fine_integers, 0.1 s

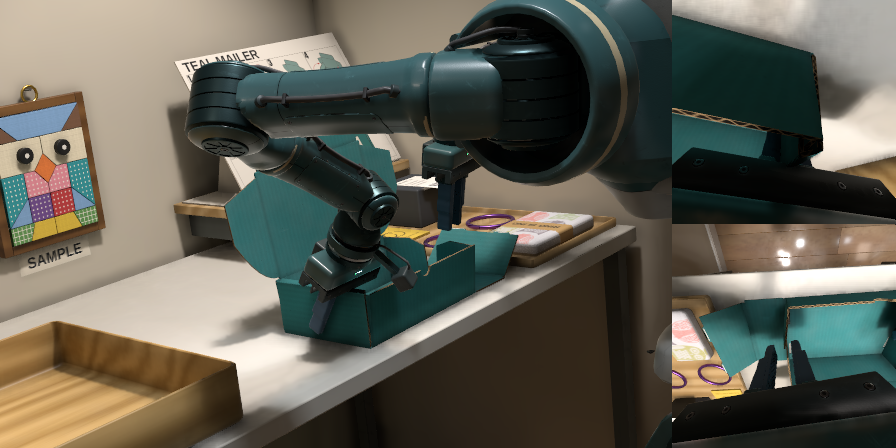R 450 -160 891, 19 1 -98, -17 99 -2, 21. L 493 89 807, 53 0 -85, -1 100 -1, 9. Base. Camera -504 1080 1273, 67 -70 -23, -74 -67 -12
45025,-16032,89126,-2563,29413,-122,2120,49330,8905,80733,-184,25853,-78,901,0,0,0

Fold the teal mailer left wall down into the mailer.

46095,-18236,88616,-336,29585,642,0,49470,9197,78140,-172,25922,-125,0,-2,1,-1
